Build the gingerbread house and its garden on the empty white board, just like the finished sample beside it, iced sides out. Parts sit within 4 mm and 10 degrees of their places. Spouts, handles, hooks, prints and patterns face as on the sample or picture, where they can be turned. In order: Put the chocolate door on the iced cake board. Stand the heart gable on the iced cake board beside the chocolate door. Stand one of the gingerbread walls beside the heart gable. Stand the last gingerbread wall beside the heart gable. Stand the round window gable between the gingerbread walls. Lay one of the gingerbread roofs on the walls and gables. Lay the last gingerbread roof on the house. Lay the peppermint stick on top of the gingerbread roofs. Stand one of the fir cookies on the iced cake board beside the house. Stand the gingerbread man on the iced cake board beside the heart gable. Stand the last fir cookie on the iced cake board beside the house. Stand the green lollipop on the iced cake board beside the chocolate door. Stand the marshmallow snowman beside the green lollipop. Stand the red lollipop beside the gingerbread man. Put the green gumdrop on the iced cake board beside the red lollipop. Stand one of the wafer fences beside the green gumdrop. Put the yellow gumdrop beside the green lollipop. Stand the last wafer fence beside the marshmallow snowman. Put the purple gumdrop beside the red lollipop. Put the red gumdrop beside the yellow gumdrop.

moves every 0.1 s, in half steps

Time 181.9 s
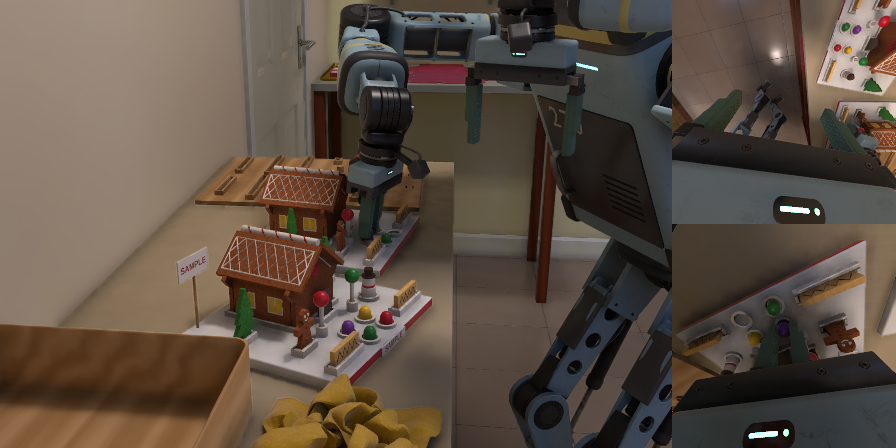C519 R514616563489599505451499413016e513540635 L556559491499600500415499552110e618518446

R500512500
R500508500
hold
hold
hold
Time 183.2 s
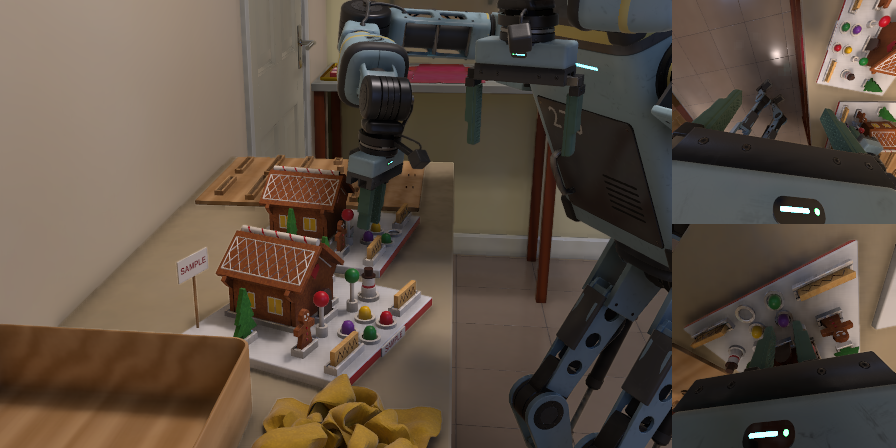C519 R514609564489599505450499413026e513538636 L556559491499600500415499552110e618518446

R500398506500512500500
R502400520500526500500
R499422548502538499500
R498448580502546499500e509464568
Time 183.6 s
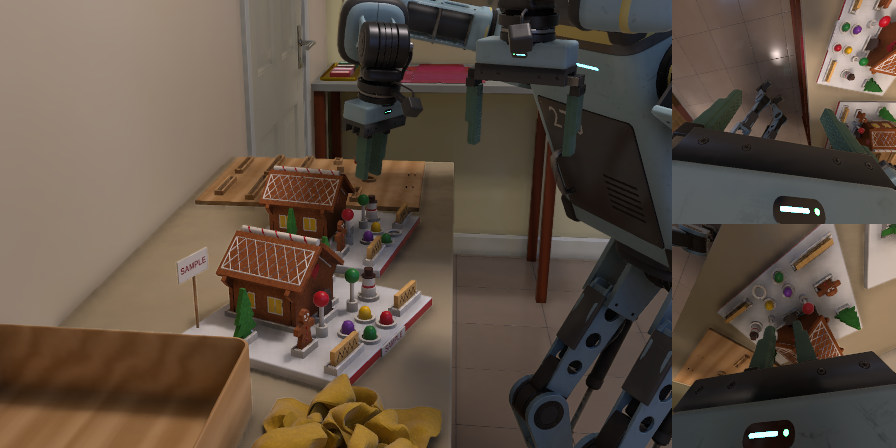C519 R514590571490599508433500426026e514528642 L556559491499600500415499552110e618518446

R497476605500554500500e512478592
R499496619500562500500e516492608
R498512625502568499500
R498516625502572499500
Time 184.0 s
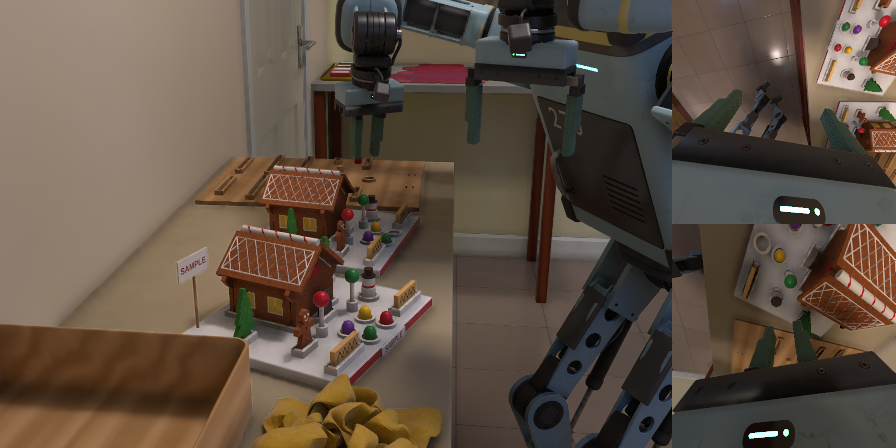C519 R513590596495599512407500465026e518526664 L556559491499600500415499552110e618518446

R498518625500578500500
R500516623500580500500
R500516623502582499500e555524607
R500516623502582499500e564524602
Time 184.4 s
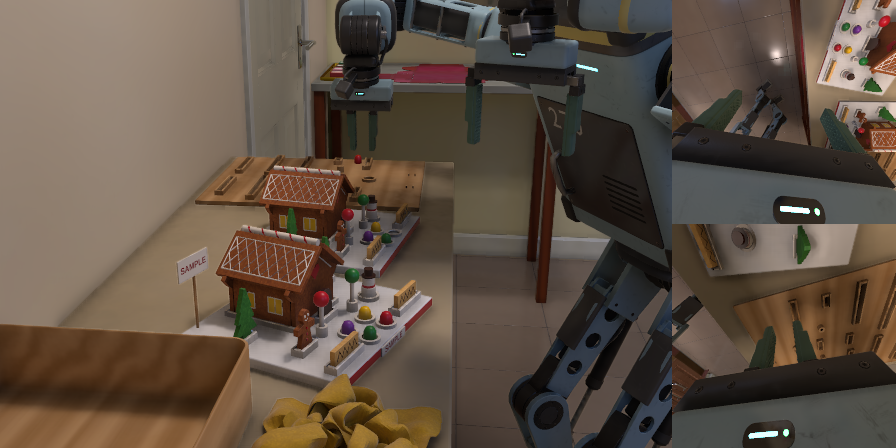C519 R513593623503599513403500524026e528531688 L556559491499600500415499552110e618518446

R497518621500582500500e574528598
R497518621500582500500
R497516621500580500500
R499516621502578499500
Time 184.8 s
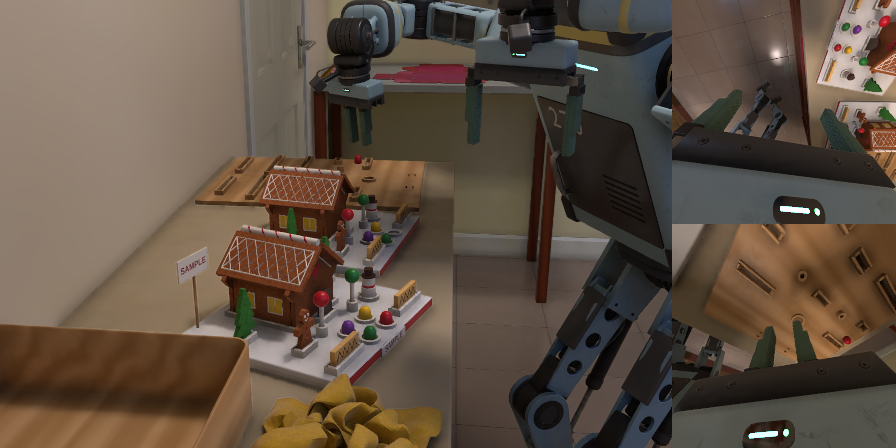C519 R512596649510599508434500575026e546538708 L556559491499600500415499552110e618518446

R499518621502574499500
R497518621502570499500
R497516620500566500500
R495516620500560500500
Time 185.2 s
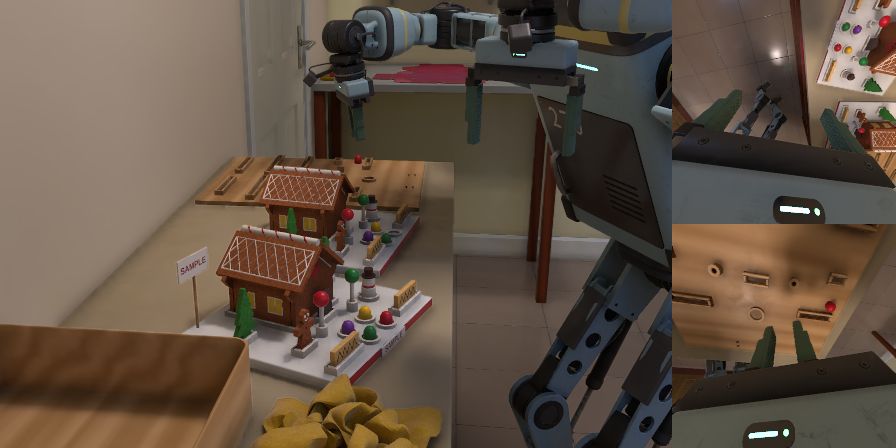C519 R511600675513599502480500598026e564546719 L556559491499600500415499552110e618518446

R496518611500548500500e561528518
R496520597502536499500
R497522570502524501500
R499522540502514499500
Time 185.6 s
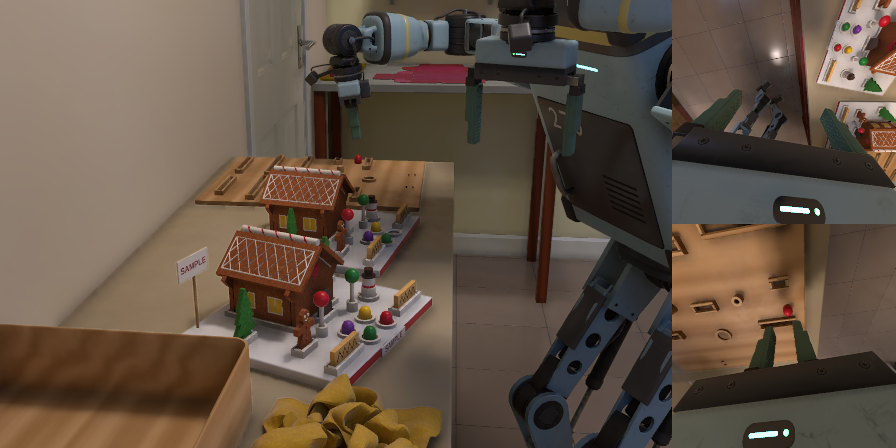C519 R510604693513599499505500600026e575550722 L556559491499600500415499552110e618518446

R499518517
hold
R500502500501500502500
hold
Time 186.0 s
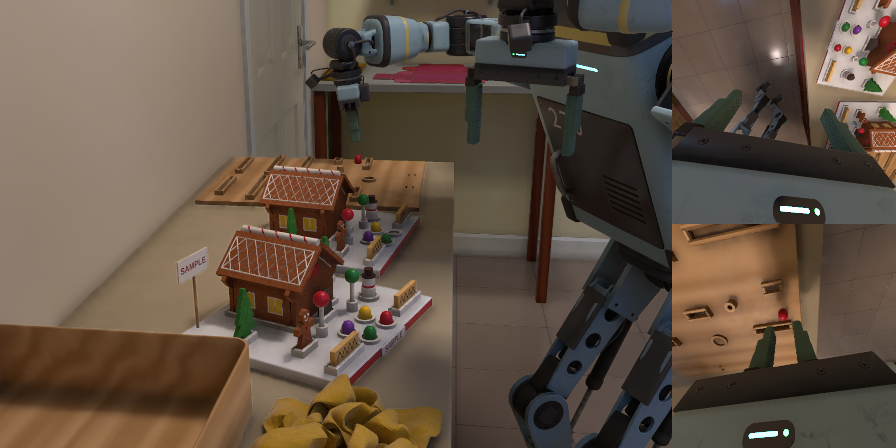C519 R510606695513599499506500600026e575551723 L556559491499600500415499552110e618518446

hold
R499516498
R499532498
R499546498
